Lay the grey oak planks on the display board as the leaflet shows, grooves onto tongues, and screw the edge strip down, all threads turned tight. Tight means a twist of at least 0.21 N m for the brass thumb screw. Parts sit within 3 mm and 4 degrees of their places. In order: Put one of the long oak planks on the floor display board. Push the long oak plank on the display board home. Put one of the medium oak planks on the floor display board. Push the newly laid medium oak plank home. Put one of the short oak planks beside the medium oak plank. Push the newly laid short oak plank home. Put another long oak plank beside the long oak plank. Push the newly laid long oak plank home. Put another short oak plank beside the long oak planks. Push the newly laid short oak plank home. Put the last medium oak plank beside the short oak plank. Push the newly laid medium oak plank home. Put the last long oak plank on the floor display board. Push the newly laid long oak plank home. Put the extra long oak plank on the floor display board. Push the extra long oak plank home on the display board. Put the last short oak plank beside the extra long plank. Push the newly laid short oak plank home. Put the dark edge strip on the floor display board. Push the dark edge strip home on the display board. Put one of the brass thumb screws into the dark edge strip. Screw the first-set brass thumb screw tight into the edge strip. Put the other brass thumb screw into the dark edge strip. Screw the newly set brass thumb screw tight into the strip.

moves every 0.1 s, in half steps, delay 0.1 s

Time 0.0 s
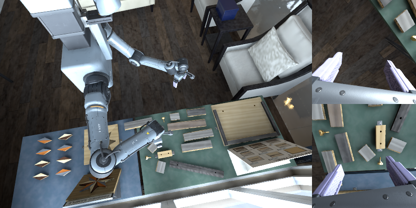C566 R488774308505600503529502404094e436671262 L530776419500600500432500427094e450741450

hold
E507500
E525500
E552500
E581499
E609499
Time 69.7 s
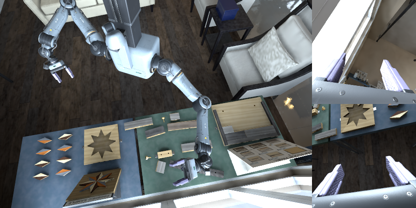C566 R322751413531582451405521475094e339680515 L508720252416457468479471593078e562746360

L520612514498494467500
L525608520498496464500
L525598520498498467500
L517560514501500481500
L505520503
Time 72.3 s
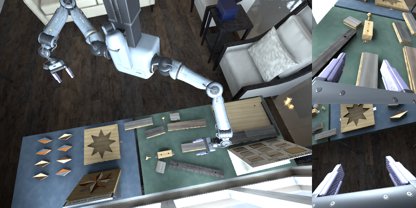C566 R322751413531582451405521475094e339680515 L559811302420558486484501599078e577727375

L513512516
hold
hold
hold
hold
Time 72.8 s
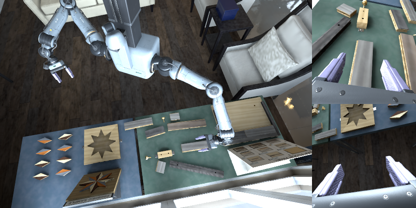C566 R322751413531582451405521475094e339680515 L562813305422562489486500599078e577727374

hold
L498500499
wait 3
L499526502
L499554502500498500500
L496566502
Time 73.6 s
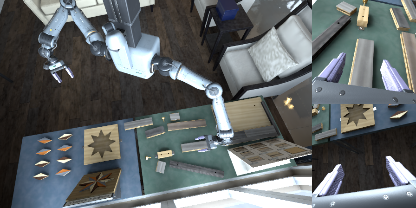C566 R322751413531582451405521475094e339680515 L561819305422562489486500599078e576729374

L499564502500498500500
L500550500
L500534500
L500518500
hold
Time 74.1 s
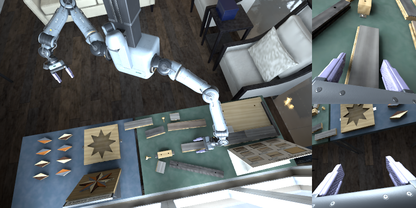C566 R322751413531582451405521475094e339680515 L561831305422562488485500599078e574737372

hold
L500500500500500500460
L500500500500500500460
L500500500500500500460
hold
L500500500500500500460
L500500500500500500490
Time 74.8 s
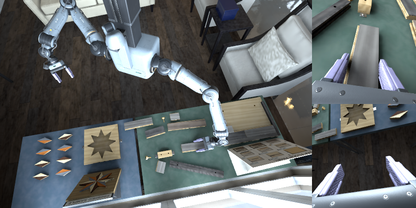C566 R322751413531582451405521475094e339680515 L561831305422562488485500599063e574736372

L499502502500500500490
L499502502500500500490
L499502502500500500490
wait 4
L497476501
L499448502498498499500
L511426502498490499500
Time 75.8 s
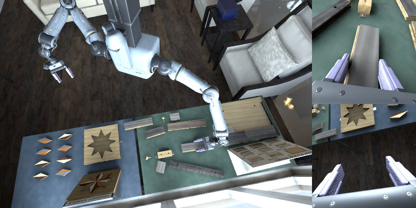C566 R322751413531582451405521475094e339680515 L561827305422562488484500599062e576732374

L520422506500482500500
L525450513502472501500
L527484514501466503500
L527496514498464503500
L528496512499462502500
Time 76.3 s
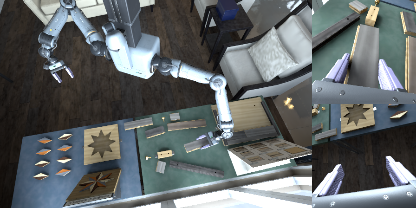C566 R322751413531582451405521475094e339680515 L567815308428562470461500592062e584721391

L531498512500464500500
L533500513500464500500
L531500514500464500500
L531498514499464502500e509498557
L534498514499464502500e506502558
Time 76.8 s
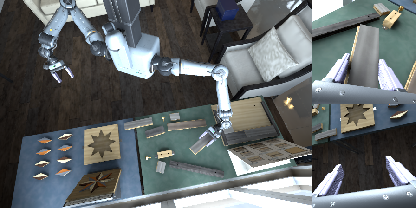C566 R322751413531582451405521475094e339680515 L575815312443562446431500573062e587719406

L534498514500464500500e504500554
L534498514500464500500
L534498514500464500500
L536500515500464500500
L537500513500464500500
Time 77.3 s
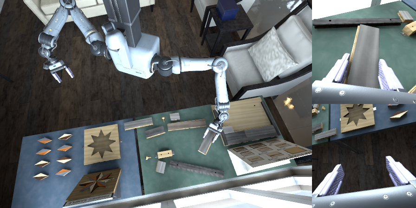C566 R322751413531582451405521475094e339680515 L585815316465562429410500544062e587719420

L537498513500464500500
L539498515500464500500
L539498515500464500500e495508538
L540498513500464500500
L541498514500464500500
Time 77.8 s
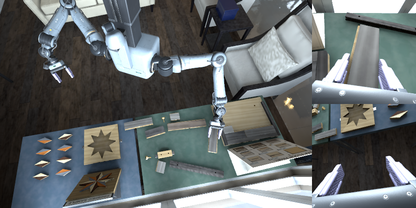C566 R322751413531582451405521475094e339680515 L595814320492562422401500510062e586720429

L543498515498464499500
L543498515498464499500
L546498515500464500500
L546500515500464500500
L546498515500464500500e498512511
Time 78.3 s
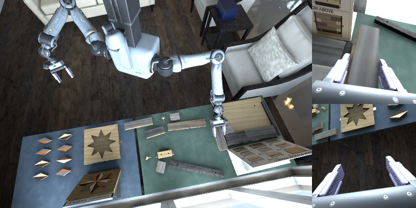C566 R322751413531582451405521475094e339680515 L608814324519561423403500475062e586721434

L547498516500464500500e496516512
L549498517500464500500
L549500517500464500500
L551500518501464498500
L552498516501464498500
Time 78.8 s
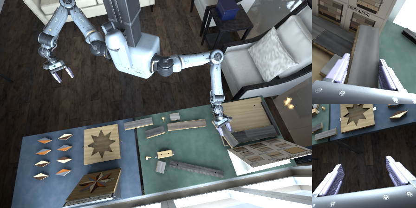C566 R322751413531582451405521475094e339680515 L621814329545561435418500443062e585725435

L552498516500462500500e501518496
L552498519500462500500
L555496523500464500500
L556496521500464500500
L556498521500464500500e500526483
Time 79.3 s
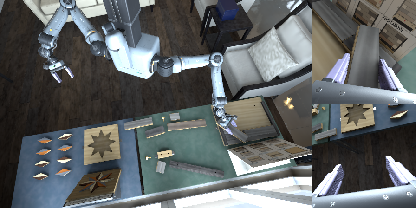C566 R322751413531582451405521475094e339680515 L636814335565562455443500418062e586729431

L554498520500464500500e499530480
L553500525500464500500e500526476
L555498526500464500500e498532472
L557498527500464500500
L557498527500464500500
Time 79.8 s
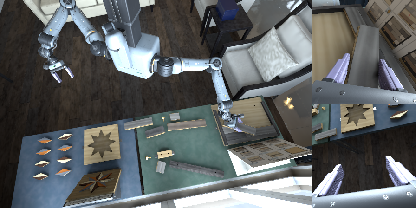C566 R322751413531582451405521475094e339680515 L652814341576562480475499403062e585738425

L556498529501464498500
L554498528501464498500
L553498529500464500500e494526452
L545498526500470500500
L534498521500476500500
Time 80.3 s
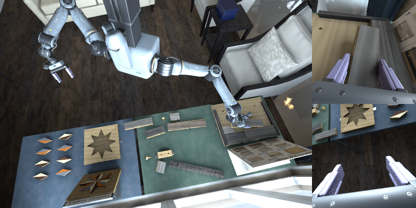C566 R322751413531582451405521475094e339680515 L667814350578562507510500400062e584744413

L518498513
hold
hold
hold
L501524498
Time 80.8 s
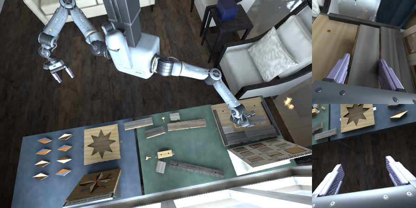C566 R322751413531582451405521475094e339680515 L670814352578562513517500401062e584744410

L501548498
L498554499e490530483
L497548498e487536494
L491530499e491528503
L488510496e494516508
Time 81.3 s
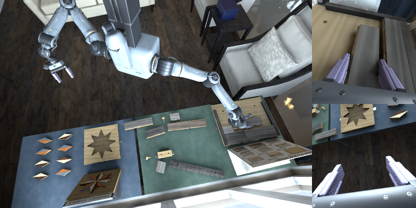C566 R322751413531582451405521475094e339680515 L670826352577562514517500402062e582751407

L492502497500500500500
hold
hold
L497500501
L494500498
L494500498
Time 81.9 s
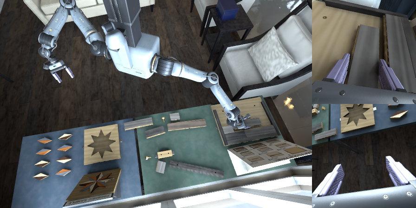C566 R322751413531582451405521475094e339680515 L668826352578562514518500402062e581752408

hold
hold
L495500497500502500510
hold
hold
hold
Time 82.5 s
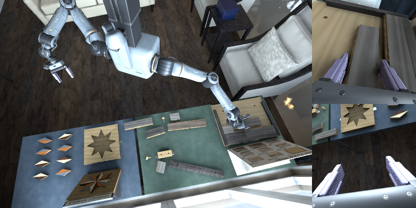C566 R322751413531582451405521475094e339680515 L667826351578561514517500402072e581752408

L502488501500500500500
L502466501
L497462515
L492476540
L484494572
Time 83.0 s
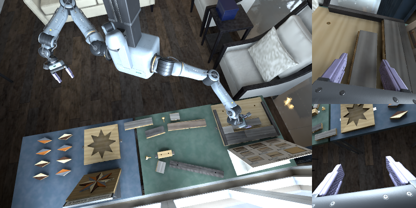C566 R322751413531582451405521475094e339680515 L667820355578562514517500402072e582749415

L481500594e495496596
L485510582
L493526546
L496532512
L499526497
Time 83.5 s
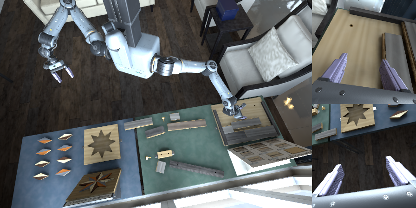C566 R322751413531582451405521475094e339680515 L663824371578561514517500402072e581749430

L502518487
L502508472
L502500465
L502498472
L501500484
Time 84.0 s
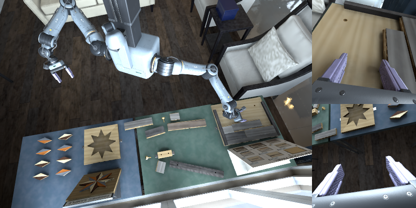C566 R322751413531582451405521475094e339680515 L664826365578561514518500402072e582750424

L500502493
L500500493
hold
hold
L498496506
L497488515499500502507
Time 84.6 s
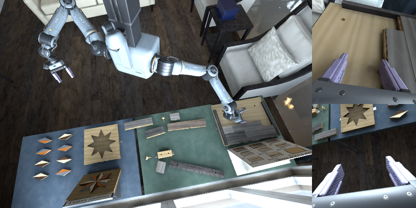C566 R322751413531582451405521475094e339680515 L664826364578561514518500402072e582750423

L497458518497500501500
L500432514493500500500e496492548
L500438507482498505500
L499460504472494510500
L491482506468492514500
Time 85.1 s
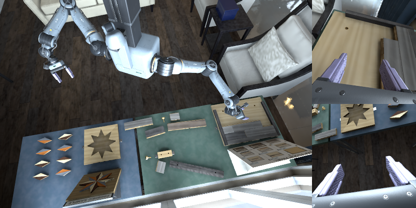C566 R322751413531582451405521475094e339680515 L663814367576565508519490402079e580750435

L483500510472490520500
L477506516477486523500e488524511
L472506522480482525500e491518503
L467506533486478527500
L463508540491474528500e496514492
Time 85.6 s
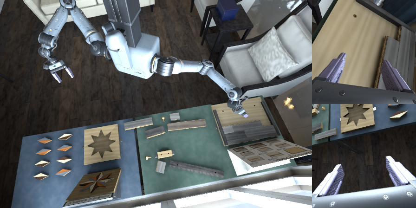C566 R322751413531582451405521475094e339680515 L657813372560580500536473411079e576757438

L462506544495472525500e507490493
L463504550498472523500e515472496
L462504554501470523500e523446502
L461504556504470522500e530416506
L462502559507468522500e529400508
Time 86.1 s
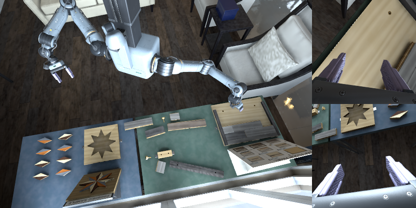C566 R322751413531582451405521475094e339680515 L647815385540591510563481425079e580746439

L461502563509466518500e523404502
L461502563512466518500e516418494
L461502563513468516500e511430491
L464502563513468514500e509438487
L464502563514466512500e507450486
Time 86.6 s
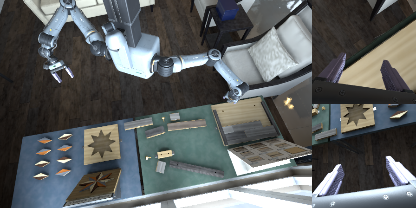C566 R322751413531582451405521475094e339680515 L636815402519594528585498448079e584725438

L464500563515466510500e505460486
L465498561516468509500e504464481
L466498559517468507500e504464481
L467500558517468507500e503470478
L467498558518468505500e504474473
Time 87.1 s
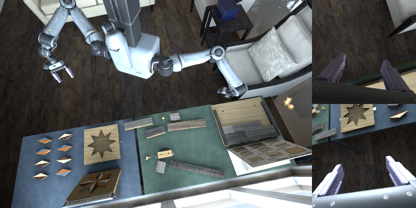C566 R322751413531582451405521475094e339680515 L626815419500590544597511478079e585714434

L467498558519468504500e503478475
L469498556519468501500e504482469
L471498553519468501500e504484466
L469498552522470500500e503488463
L470498550522470500500e503492461
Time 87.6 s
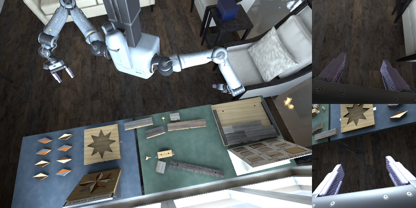C566 R322751413531582451405521475094e339680515 L617815435482580557598514512079e586709425

L469496549523470499500e503496461
L470496547521470498500e503500461
L472498544522472496500e501502460
L473496542522472496500e502510458
L479496534519476496500e501512460
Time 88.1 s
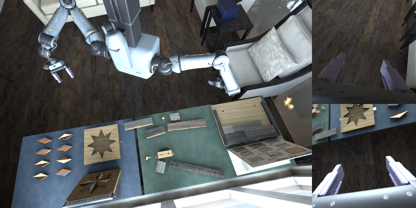C566 R322751413531582451405521475094e339680515 L609814448466567566591506541079e587710414

L485498526514482497500e500510471
L491498513508492498500
L497500505503498499500
hold
hold
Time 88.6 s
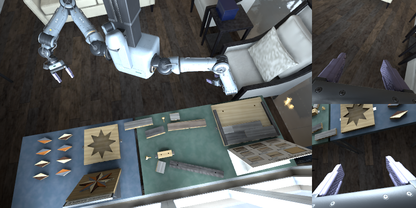C566 R322751413531582451405521475094e339680515 L606814453460562568586500551079e587711410

B501499499
B509496489
B523490473
B533485461
B535485459
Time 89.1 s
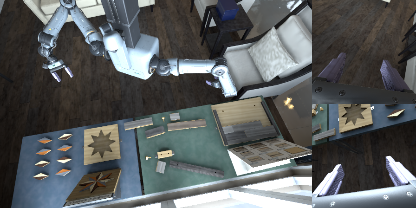C566 R316751415528582450404521480094e338680516 L602813440463562570588500547079e577711394

B527489468
B513495484
B510497487
B521494475
B533490462
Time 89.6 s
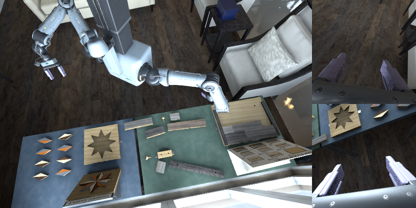C566 R305752420523582448403521490094e337680517 L592813416471562573593499538079e564711372

L487506485 B536489459
B528492468
B514496484
B511498487
B522497474
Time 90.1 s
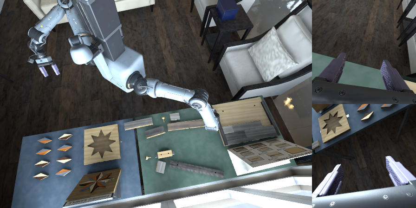C566 R293751423517582445402521500094e336680517 L577814387479562576596500527079e547711349

B534495460
B536494458
B527496468
B513498484
B512500486
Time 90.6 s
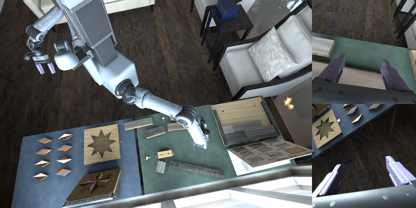C566 R282751428510582443403520513094e338680517 L559814356489562578599500514079e526711324

B523500473
B535499460
B536499459
B526499470
B512500485
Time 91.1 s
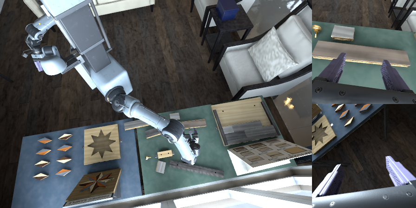C566 R275751433503582442405520524094e341680514 L541814328498562578600501503079e504711300

B512501485
B524503472
B536504460
B537504459
B526503471
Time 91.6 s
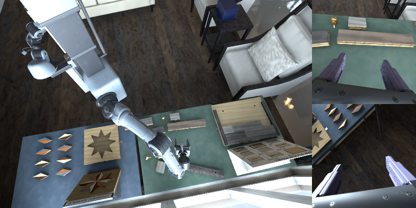C566 R270751437497582442408520534094e344680510 L525814305506562578600500492079e482711279

B512501486
B512503485
B524506471
B535508458
B535508459
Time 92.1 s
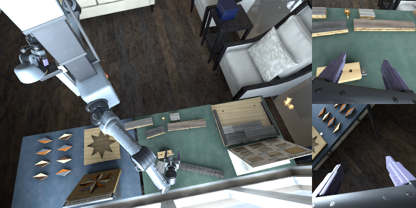C566 R267751441491582443412521543094e348680506 L508813285514562577598500483079e461711262

B524506472
hold
hold
hold
hold
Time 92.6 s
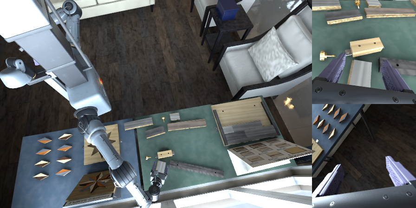C566 R265751443488582444415521549094e349680503 L495813271519562576597500476079e451711254

hold
hold
hold
L497526496e480516481
L497550492e463534466
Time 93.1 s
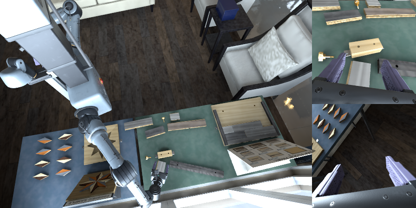C566 R265751443488582444415521549094e349680503 L494814271519562576597500476079e449713252

L495558493e446536459
L497556496e440536458
L498548502e450536468
L500536500
L500524500
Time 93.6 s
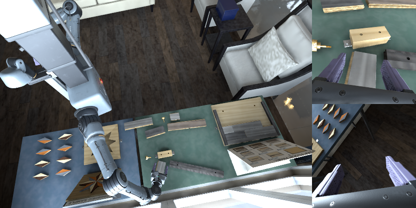C566 R264751443487582444415521549094e349680503 L493829270519561577597500476079e436723243

hold
hold
L502500500500500500500
L500500500500500500460
L500500500500500500460
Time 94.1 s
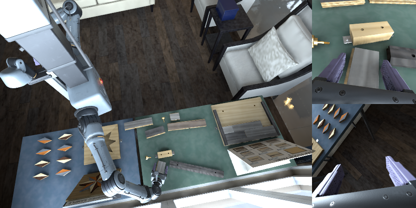C566 R265751443488582444415521549094e349680503 L493831270519561577597500476079e435724243

L500500500500500500460
hold
L500500500500500500460
L498502500500500500490
L498502500500500500490
